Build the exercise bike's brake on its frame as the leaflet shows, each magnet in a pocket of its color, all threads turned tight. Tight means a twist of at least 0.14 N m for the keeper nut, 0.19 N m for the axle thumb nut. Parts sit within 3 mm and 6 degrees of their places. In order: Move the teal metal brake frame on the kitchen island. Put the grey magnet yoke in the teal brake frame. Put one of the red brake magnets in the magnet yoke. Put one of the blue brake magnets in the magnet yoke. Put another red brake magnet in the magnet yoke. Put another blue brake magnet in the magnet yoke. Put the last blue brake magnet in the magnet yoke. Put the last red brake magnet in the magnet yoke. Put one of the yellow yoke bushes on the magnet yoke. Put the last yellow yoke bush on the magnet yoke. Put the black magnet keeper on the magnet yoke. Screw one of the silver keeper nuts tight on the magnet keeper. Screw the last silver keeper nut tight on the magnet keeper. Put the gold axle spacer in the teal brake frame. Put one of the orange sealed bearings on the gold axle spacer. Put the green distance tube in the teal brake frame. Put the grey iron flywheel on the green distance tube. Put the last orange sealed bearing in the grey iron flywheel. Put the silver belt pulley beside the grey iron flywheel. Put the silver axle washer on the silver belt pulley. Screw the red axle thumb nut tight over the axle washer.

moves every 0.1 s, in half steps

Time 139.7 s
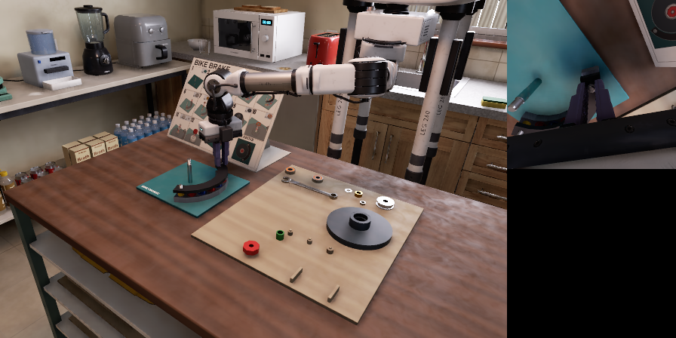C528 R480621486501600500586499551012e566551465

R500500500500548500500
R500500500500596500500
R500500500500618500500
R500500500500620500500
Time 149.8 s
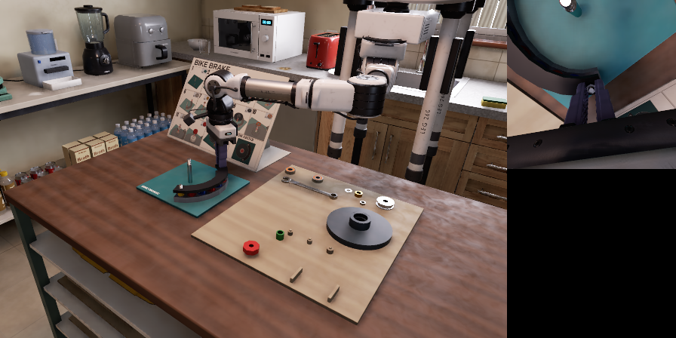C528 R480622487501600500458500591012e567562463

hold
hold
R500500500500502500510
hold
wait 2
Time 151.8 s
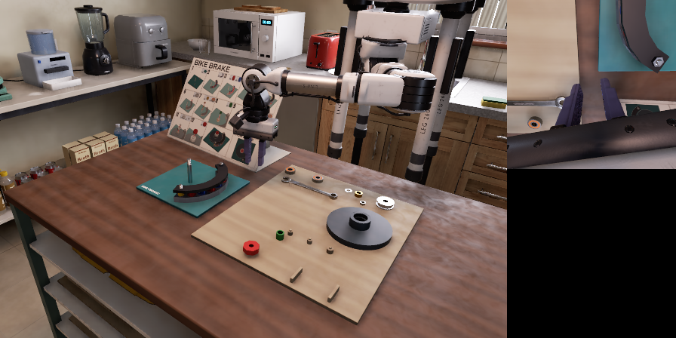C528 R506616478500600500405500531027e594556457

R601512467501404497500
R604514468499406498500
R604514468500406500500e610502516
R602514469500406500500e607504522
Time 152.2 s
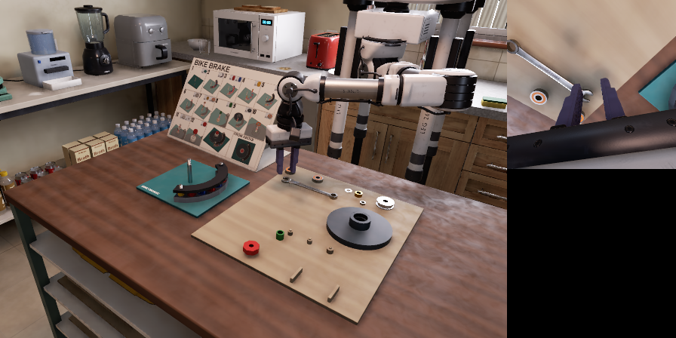C528 R528619471500600500407500463027e617555459

R601516467502406499500
R601516467502406499500
R604514468500406500500
R604512468499406498500
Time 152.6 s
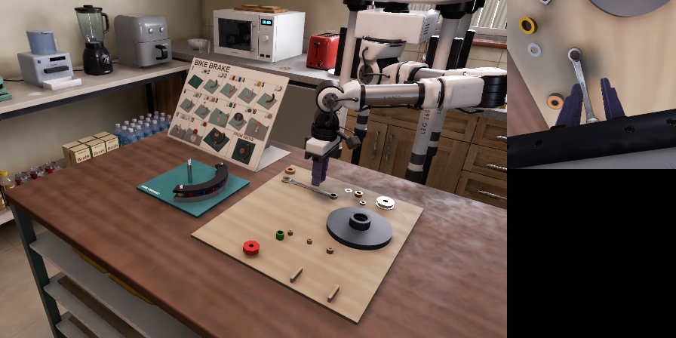C528 R549622464500600500452500412027e639555466

R601510467499406498500
R596508470500410500500
R582506474500424500500
R565504479500440500500
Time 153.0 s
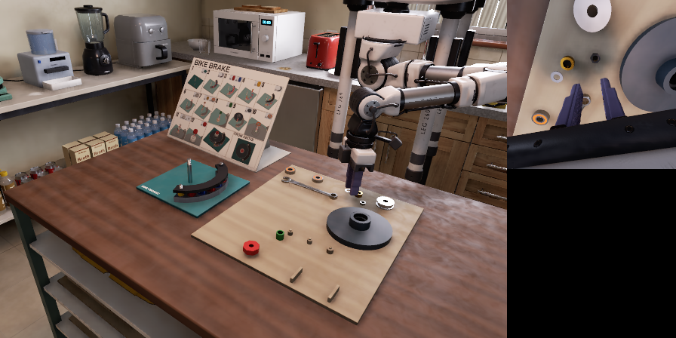C528 R569624458500600500514500401027e656554477

R543502487500462500500
R524502494500480500500
R510500498501492497500
R502500499
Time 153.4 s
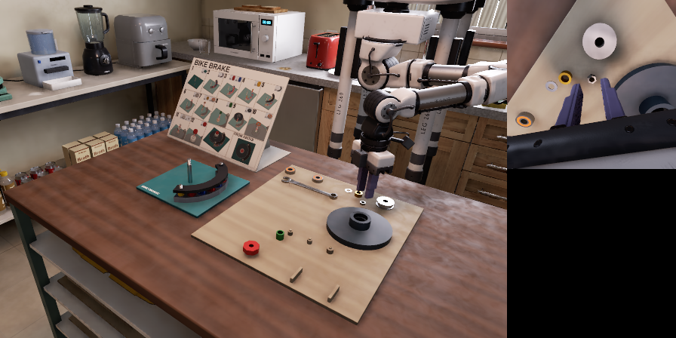C528 R575624456500600501533500406027e661553481

R497500499500500500500
hold
R500502500e501512502
R500510500e501510502
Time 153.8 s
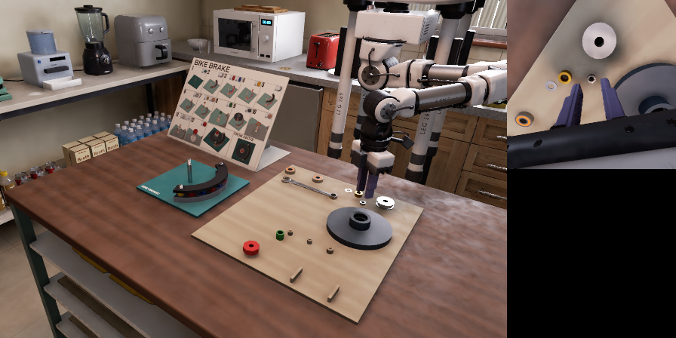C528 R575624456500600501533500406027e661554481

R500518500e500510500
R500524500e498512496
R500530500
R500526500
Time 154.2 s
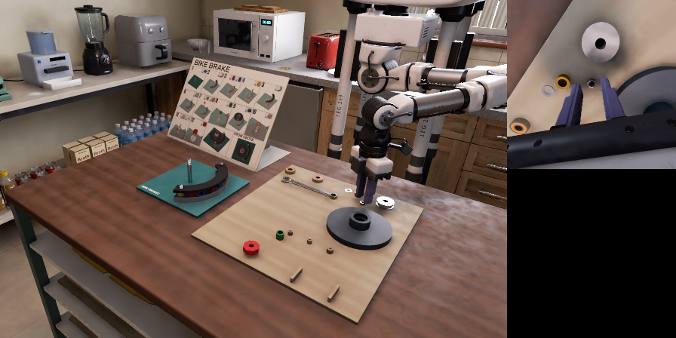C528 R575629456500600501533501405027e660557480

R499516498
R500506500
hold
R500500500500502500473
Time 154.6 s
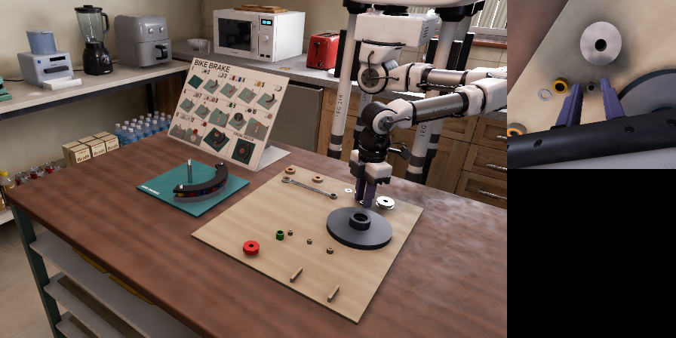C528 R575631456500600501533500405027e660558480

R500500500
hold
hold
hold
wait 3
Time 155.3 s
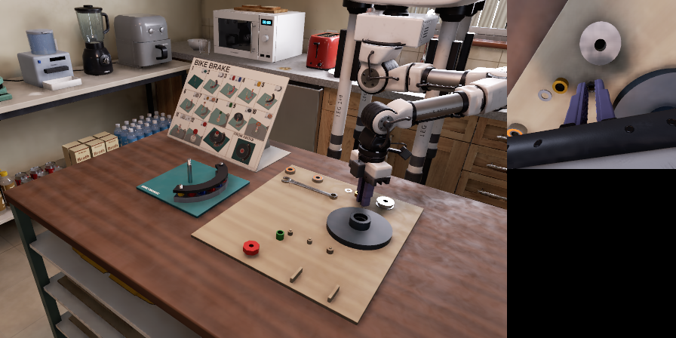C528 R575631456500600501532500405012e660558480

R500496500
R500490500500498500500
R491480500500494500500
R476470500500488500500
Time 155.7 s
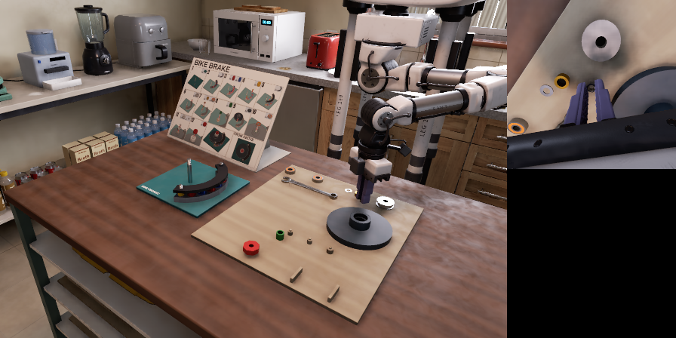C528 R574629456500600501534500406012e660557480

R451462498500476500500
R424458497500464500500
R398456498500450500500
R380458497500440500500
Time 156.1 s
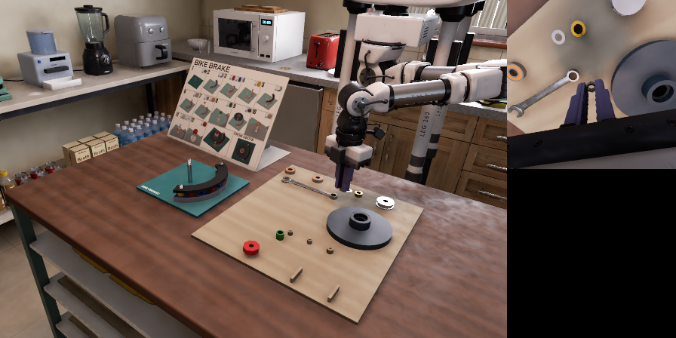C528 R560620455501600501556500417012e648552471

R371466497498436501500
R371476497498436501500
R371486497499434503500
R371494497501434502500
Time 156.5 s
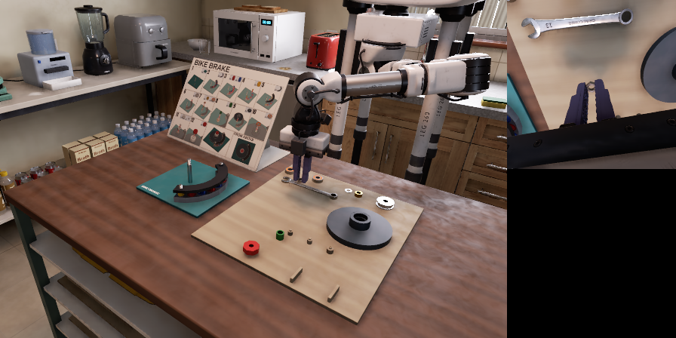C528 R529615455501600501590500457012e622547462

R371498497501434502500
R373500496498434501500
R373500496498434501500
R371500497498434501500
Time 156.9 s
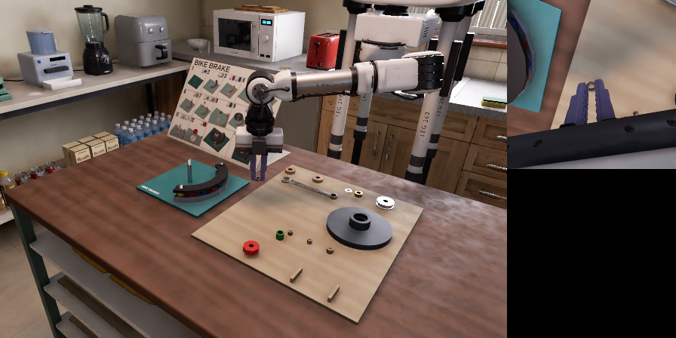C528 R502615455501600501600499504012e595546459

R370502495498434501500
R372502494498436501500
R373502496499436503500
R376502497499436503500
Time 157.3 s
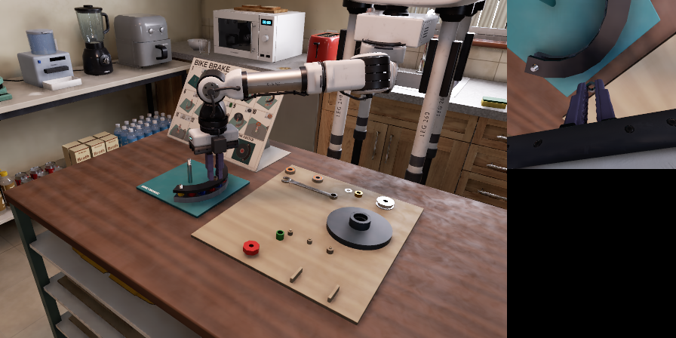C528 R475615454501600501587499549012e568549465

R388504496498442501500
R407506494498452501500
R436512494498466501500
R461514496498478501500
